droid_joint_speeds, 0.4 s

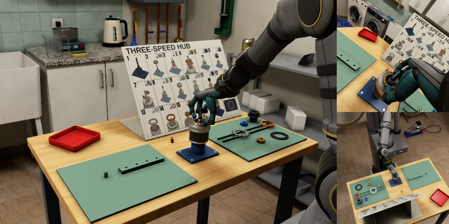R joints -27 12 -51 117 62 37 -62, 491 -64 95, 2 23 -97, 100 1 3, 22, tips 13 16 91, 14 62 92, 5 38 53. Torso joints 530. Base. Camera -108 461 422, 76 -54 -36, -57 -82 3

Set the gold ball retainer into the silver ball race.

[0.00, 0.00, 0.00, 0.00, 0.00, 0.00, 0.00, 0.66, -0.001, -0.016, 0.001, -0.001, 0.019, 0.002, 0.000, -0.001, 0.004, 0.000, 0.000, 0.000, 0.000]
